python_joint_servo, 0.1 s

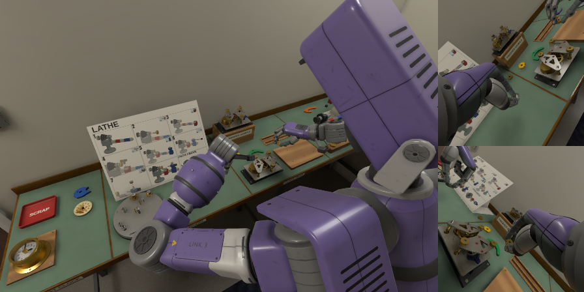R joints 99 72 -96 130 12 -31 67, 494 -152 123, 41 20 -89, 75 48 45, 10, tips 14 33 124, 23 58 126, 6 59 125, -11 43 55. L joints 73 50 -52 126 49 -79 38, 470 119 115, 0 0 -100, -90 43 0, 2, tips 15 -34 124, 16 -57 126, 6 -45 64, -10 -42 58. Torso joints 447. Base. Camera -2 382 713, 67 -33 -67, -44 -90 0
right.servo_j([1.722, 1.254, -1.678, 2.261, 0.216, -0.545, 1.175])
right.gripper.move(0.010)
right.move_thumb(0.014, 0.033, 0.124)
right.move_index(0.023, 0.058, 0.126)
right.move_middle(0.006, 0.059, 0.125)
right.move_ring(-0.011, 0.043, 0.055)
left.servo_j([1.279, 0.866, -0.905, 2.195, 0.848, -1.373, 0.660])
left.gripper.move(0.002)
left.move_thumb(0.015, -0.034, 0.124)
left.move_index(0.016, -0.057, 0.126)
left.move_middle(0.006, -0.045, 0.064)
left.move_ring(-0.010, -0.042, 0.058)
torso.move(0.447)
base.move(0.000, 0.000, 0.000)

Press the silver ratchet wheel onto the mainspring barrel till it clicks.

right.servo_j([1.722, 1.254, -1.678, 2.261, 0.216, -0.546, 1.175])
right.gripper.move(0.000)
right.move_thumb(0.015, 0.043, 0.122)
right.move_index(0.022, 0.053, 0.124)
right.move_middle(0.007, 0.055, 0.123)
left.servo_j([1.279, 0.867, -0.904, 2.195, 0.849, -1.372, 0.660])
left.gripper.move(0.000)
left.move_thumb(0.016, -0.043, 0.122)
left.move_index(0.018, -0.049, 0.123)
left.move_ring(-0.010, -0.041, 0.059)
base.move(-0.001, -0.026, 0.000)
